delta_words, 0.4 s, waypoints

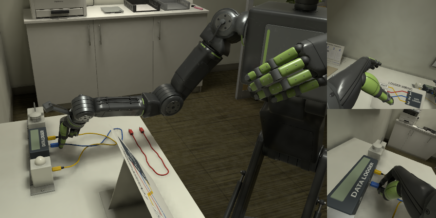R -346 678 1068, -32 94 -11, -30 1 95, 0, tips 13 40 123, 16 54 126, 7 44 66, -10 40 59, -21 40 53. L 187 226 590, -66 64 39, 62 17 77, 96, tips 15 12 123, 21 -106 124, 4 -106 125, -13 -107 122, -28 -104 102. Base. Camera 719, 1 45 89, 100 -2 0

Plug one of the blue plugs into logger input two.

R left 14 up 4 near 11 tipnear 1 ccw 1 tipleft 1t504518493i504478490m500501497r500501498l500501498 L right 2 B500500499
